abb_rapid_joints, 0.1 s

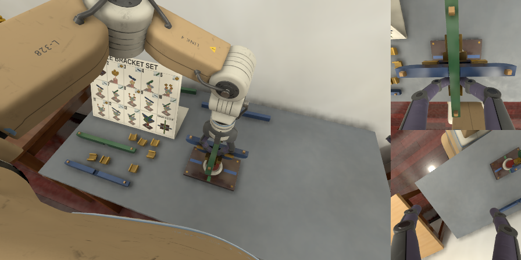R joints 136 39 -115 111 -84 34 95, 353 -294 422, 0 0 -100, 49 87 0, 126, tips 0 -74 146, 0 74 147. L joints 96 -1 -117 86 -65 7 -88, 374 81 180, 1 3 -100, 8 -100 -3, 12, tips 0 13 145, 0 -16 146. Torso joints 602. Base. Head 23 54. Camera 84 27 701, 53 23 -82, 39 -92 0
T_ROB_R: MoveAbsJ [135.6,38.6,-114.7,110.6,-83.8,33.9,95.5], vmax, fine, tool0;
T_ROB_R: g_MoveTo 126.1;
T_ROB_R: Set_thumb [0.0,-74.4,146.1];
T_ROB_R: Set_index [0.0,73.7,146.7];
T_ROB_L: MoveAbsJ [96.1,-1.3,-117.0,86.2,-64.8,6.5,-87.6], vmax, fine, tool0;
T_ROB_L: g_MoveTo 11.8;
T_ROB_L: Set_thumb [0.0,12.7,145.4];
T_ROB_L: Set_index [0.0,-15.6,146.1];
Set_torso [601.9];
Set_base [0.0,0.0,0.0];
Set_head [22.8,54.5];

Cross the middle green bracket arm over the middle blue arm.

T_ROB_L: MoveAbsJ [96.0,-1.3,-117.1,86.1,-64.8,6.5,-87.6], vmax, fine, tool0;
T_ROB_L: g_MoveTo 15.4;
T_ROB_L: Set_thumb [0.0,15.7,145.4];
T_ROB_L: Set_index [0.0,-18.6,146.1];
